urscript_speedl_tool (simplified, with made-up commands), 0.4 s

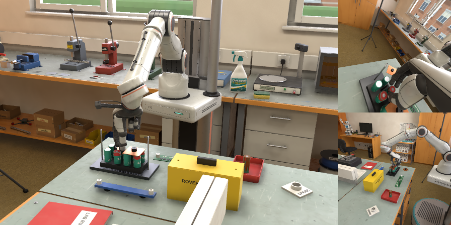R -167 595 1318, -2 100 1, -24 -2 97, 22, tips 21 44 176, 34 86 178, 9 90 178, -14 61 80, -32 59 72. Base. Camera 686, 1 33 94, 100 -2 0

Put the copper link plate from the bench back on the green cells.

speedl(in_tool([0.000, 0.000, -0.046, 0.00, 0.00, 0.00]), a=5)
rq_move(215)
set_thumb([-0.002, 0.002, 0.003])
set_index([0.000, 0.004, 0.000])
set_middle([0.000, 0.000, 0.000])
set_ring([-0.001, -0.003, 0.009])
set_little([0.000, -0.003, 0.007])
set_base([0.000, 0.000, 0.000])
